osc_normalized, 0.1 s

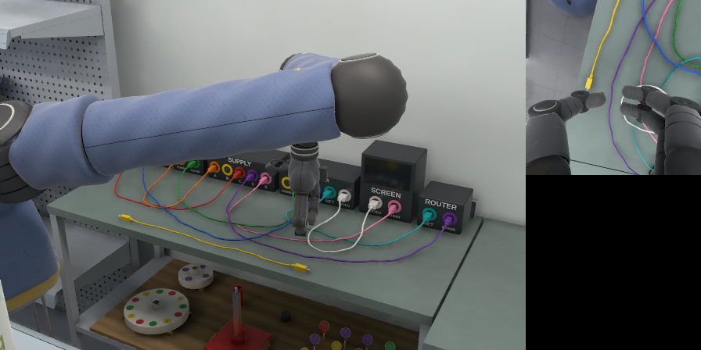R 650 -389 80, 1 1 -100, 87 49 1, 22, tips 0 -23 159, 15 22 160, -15 22 160. Base. Camera -396 -1181 824, 68 60 -42, 65 -76 -2

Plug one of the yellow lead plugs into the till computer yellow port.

[-0.072, -0.046, -0.062, 0.003, 0.004, -0.108, 0.70, 0.000, 0.000, 0.000, 0.000, 0.000, 0.000, 0.000, 0.000, 0.000, 0.000, 0.000, 0.000]
